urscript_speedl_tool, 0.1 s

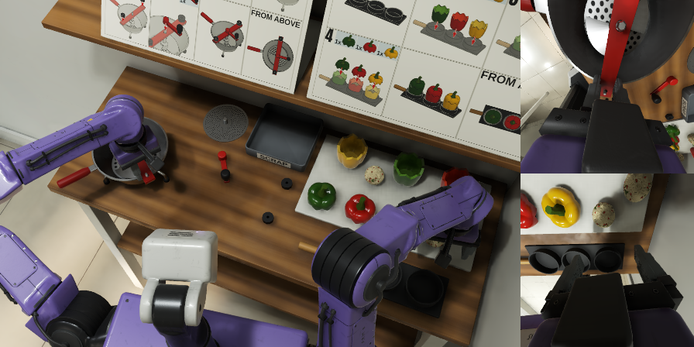R 329 1159 477, 0 100 0, 97 0 -22, 94. L -318 1160 680, -1 100 0, 85 1 53, 25. Base. Camera 1268, -4 87 50, 100 4 0

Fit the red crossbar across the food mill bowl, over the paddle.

speedl(in_tool([0.000, 0.000, 0.000, 0.00, 0.00, 0.00]), a=5) # right
rq_move(0) # right
speedl(in_tool([0.012, 0.084, 0.000, 0.02, -0.02, -0.98]), a=5) # left
rq_move(255) # left
set_base([0.000, 0.000, 0.00])
